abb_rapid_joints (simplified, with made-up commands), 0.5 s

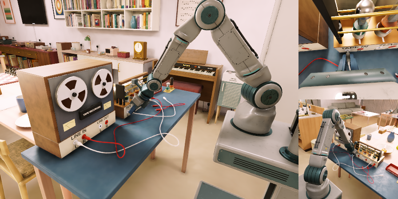R joints -30 37 -18 117 -12 -5 30, 618 121 850, 56 1 -83, 1 -100 0, 11. Torso joints 488. Base. Camera 138 806 1264, 45 -81 -38, -87 -49 3
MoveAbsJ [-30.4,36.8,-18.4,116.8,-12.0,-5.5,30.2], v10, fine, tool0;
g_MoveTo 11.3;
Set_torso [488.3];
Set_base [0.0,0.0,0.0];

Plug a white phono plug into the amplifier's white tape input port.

MoveAbsJ [-27.8,38.7,-16.3,112.8,-12.6,-3.6,30.0], v40, fine, tool0;
g_MoveTo 0.0;
Set_base [-0.3,0.0,0.0];
